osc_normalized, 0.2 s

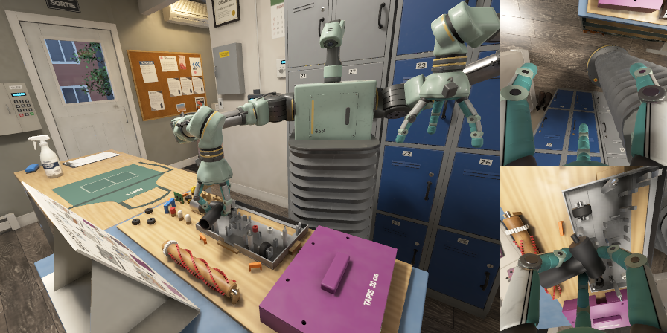R 473 -322 119, -2 -1 -100, -37 93 0, 40, tips 0 -28 146, 27 15 146, -22 12 146. L 344 224 287, 0 0 -100, 21 -98 0, 142, tips 0 82 147, 71 -41 147, -71 -41 147. Base. Camera 1006 -72 445, -91 -25 -34, -24 97 -7

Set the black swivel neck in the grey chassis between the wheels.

[0.019, 0.133, -0.150, -0.002, -0.003, -0.232, 0.64, 0.000, 0.000, 0.000, 0.000, 0.000, 0.000, 0.000, 0.000, 0.000, -0.001, 0.004, 0.000, 0.000, 0.000, 0.000, -1.00, 0.000, 0.000, 0.000, 0.000, 0.000, 0.000, 0.000, 0.000, 0.000, 0.000, 0.000, 0.000]
